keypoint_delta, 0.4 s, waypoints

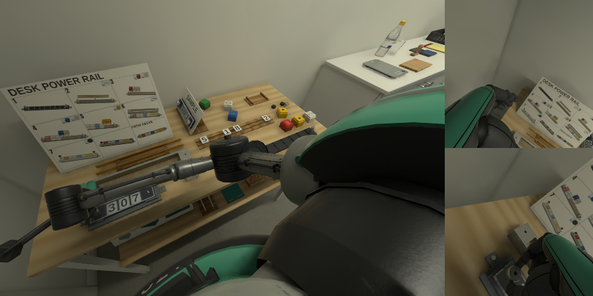R -369 498 157, 0 100 1, -79 -1 61, 13, tips 15 28 125, 15 67 125, 7 45 70, -10 42 62, -22 41 56. L -477 52 36, 42 57 70, 91 -25 -34, 96, tips 15 12 123, 21 -106 124, 4 -106 125, -13 -107 122, -28 -104 102. Base. Head -34 49. Camera 538, 2 78 63, 100 -2 0

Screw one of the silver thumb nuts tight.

R500500500495500504505500497t483505500i516495500m500500499r500500499l500500500 B500500500
